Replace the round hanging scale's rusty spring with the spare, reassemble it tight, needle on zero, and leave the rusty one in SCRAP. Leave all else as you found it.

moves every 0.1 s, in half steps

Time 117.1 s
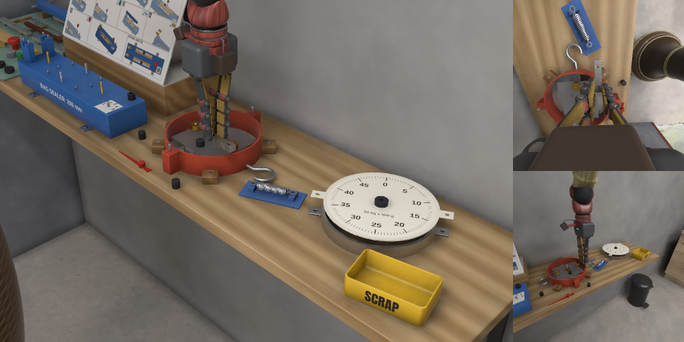C532 R480649522500600501428501431012e423503476

R503528402497498500500
R503548419
R500564444
R500566468
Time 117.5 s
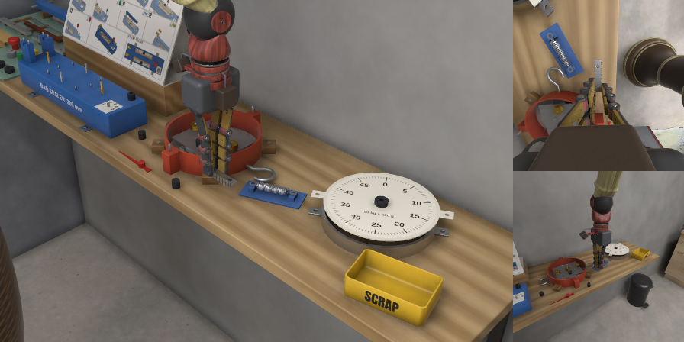C532 R481658505499600500428500430012e428505470

R498556486
R496542495
R496526499501500498500
R496516499
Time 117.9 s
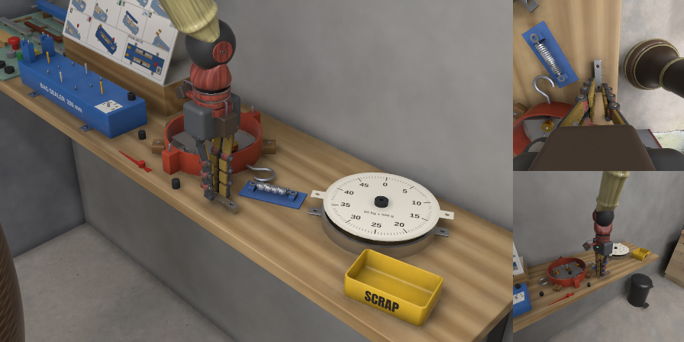C532 R481668503499600500428499430012e432512472

R498506499
hold
hold
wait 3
R494496501
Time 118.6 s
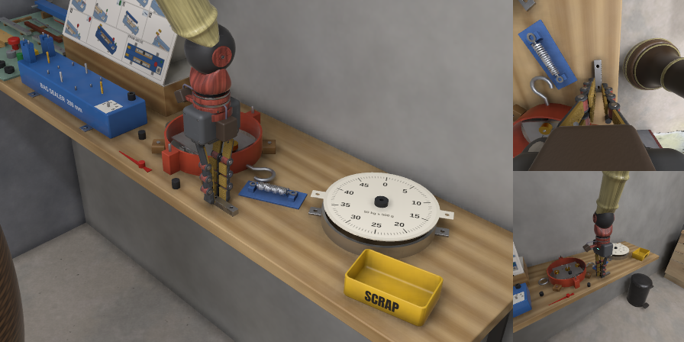C532 R481670503500600500428500430012e432512472

hold
hold
hold
R498498499500500500510
R498498499500500500509
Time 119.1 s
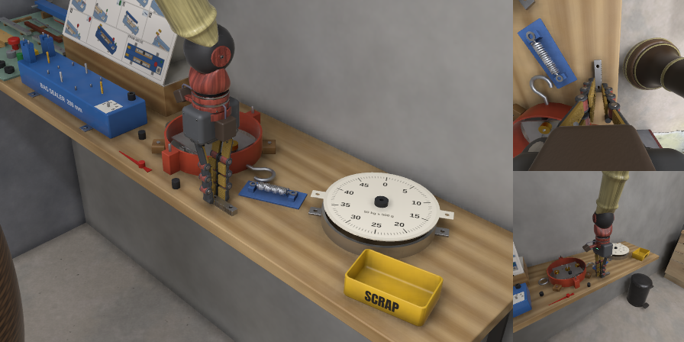C532 R480670503500600500428500430012e432512472

hold
hold
hold
hold
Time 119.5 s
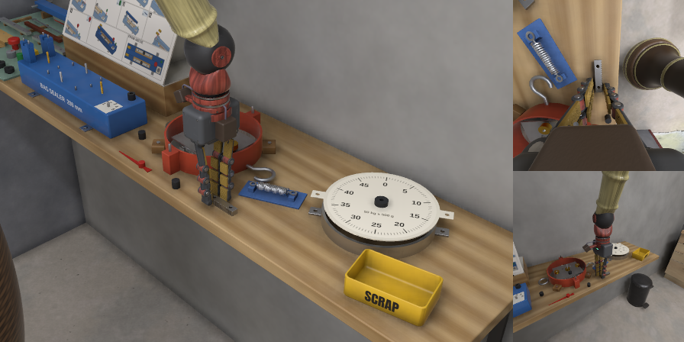C532 R480670503500600500428500430021e432513472

hold
hold
R498480499
R497462500500496500500
R499436509501474498500
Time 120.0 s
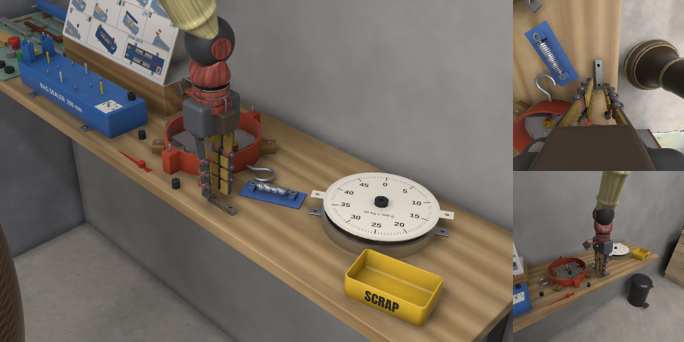C532 R480665503500600500430500428021e431510471

R495424518500450500511
R496424541500426500500
R495438560500408500500
R495462577499400502500
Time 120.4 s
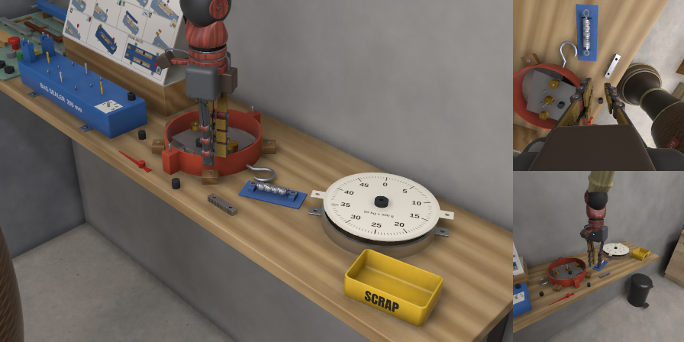C532 R480652513501600500479500402028e424503472

R495478587499400502500
R491492589500400503500
R494494589502400501500
R494496586503400500500
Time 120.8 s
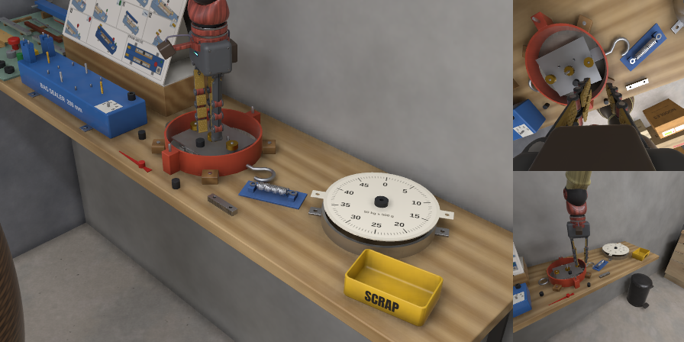C532 R479650531500600499548499412032e423506480

R492498585503404500500
R493500576502422501500
R494504564502444501500
R497510542503470500500
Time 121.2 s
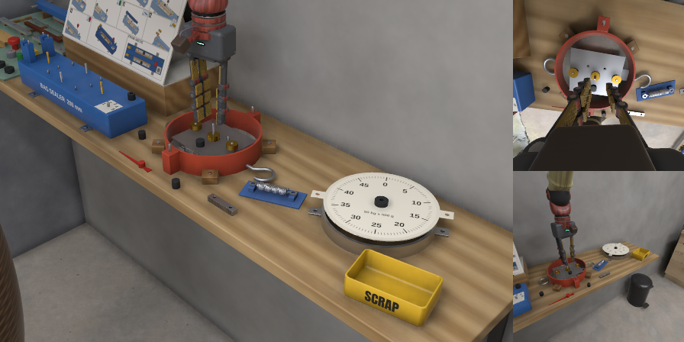C532 R478651547500600499584500446032e423512489

R497514522503488500500
R498516506
R500516500
R500510497
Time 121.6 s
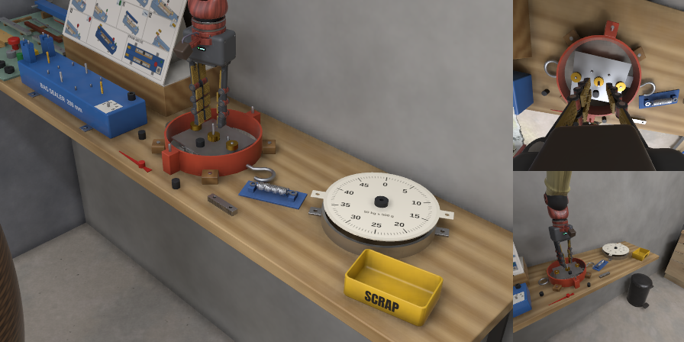C532 R478655549500600500586500448032e424515492

hold
hold
hold
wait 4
R501508498
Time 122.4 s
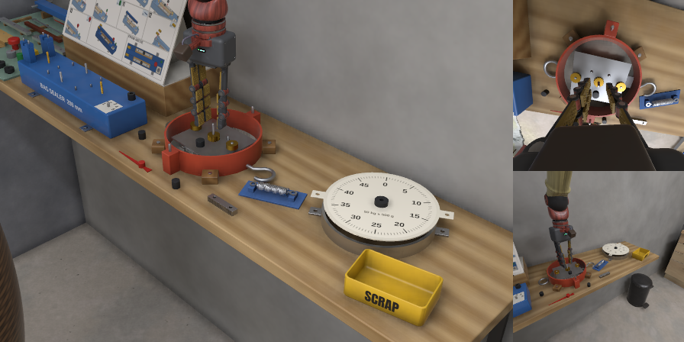C532 R478655549500600500585500448032e424515492

R502520497
R501526496
R500522497
R498518499
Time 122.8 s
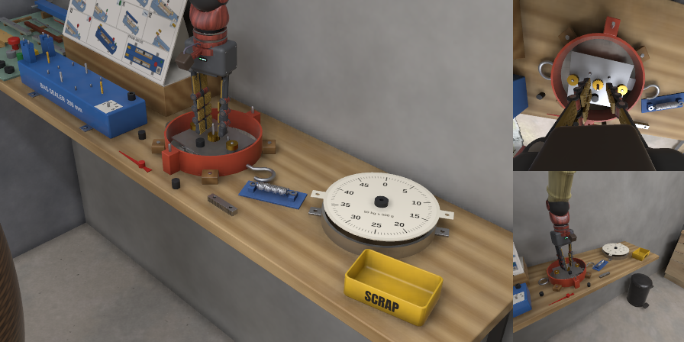C532 R478660548500600500585500448032e425518493

R498512499
hold
hold
R500498497500500500486
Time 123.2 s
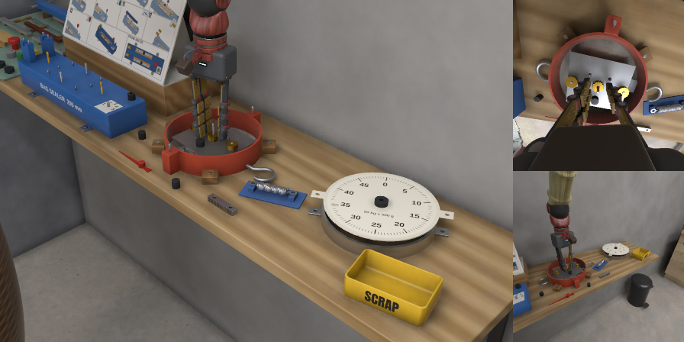C532 R478662548500600500585500448032e426519493

hold
hold
R498496499
hold
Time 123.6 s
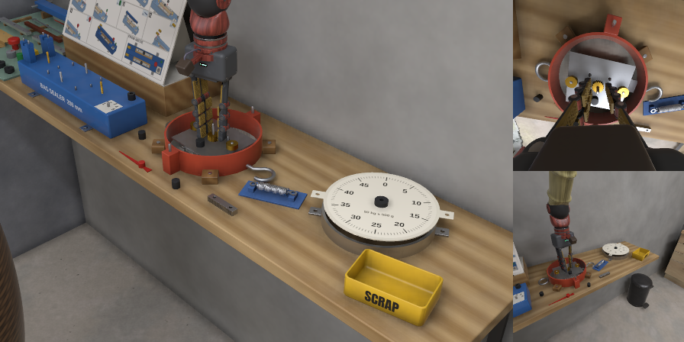C532 R478663548500600500585500448026e426520493

hold
hold
hold
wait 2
R500480497
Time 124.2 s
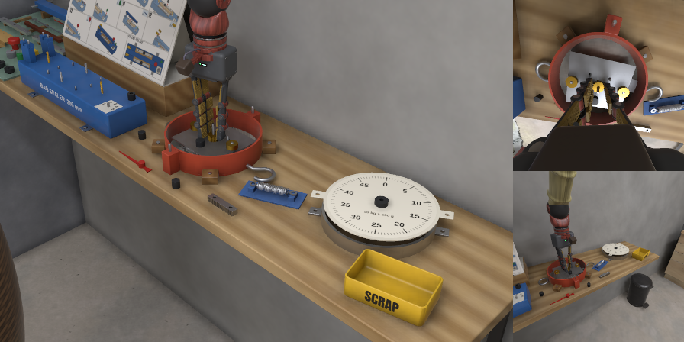C532 R478663548500600500585500448023e426520494

R500462497
R500448497
R500446497
R505454489
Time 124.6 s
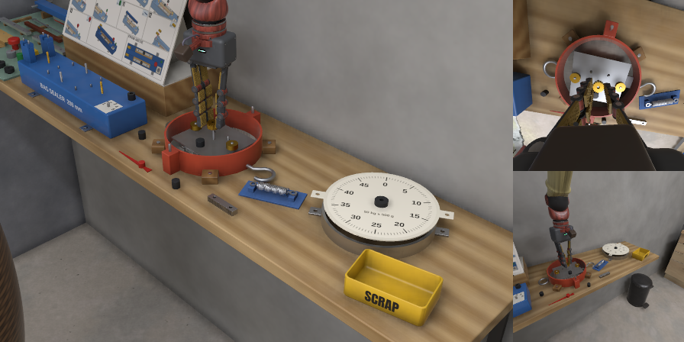C532 R478654548500600500585500448023e424514491

R512464476
R526476450500504500500
R543482425500510500500
R553490407500514500500
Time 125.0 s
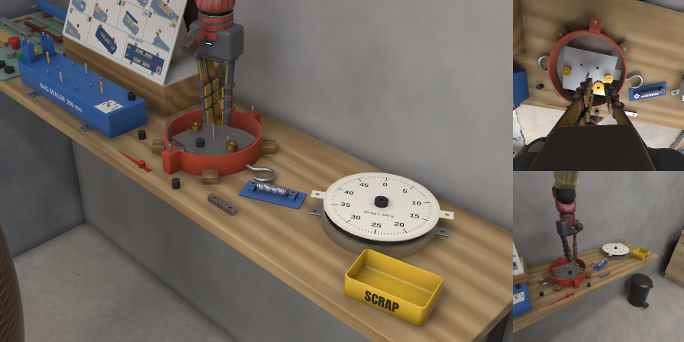C532 R483649539500600500584500445023e425510485

R557494398500518500500
R557496398498520499500
R557498398497522500500
R556498400498522499500
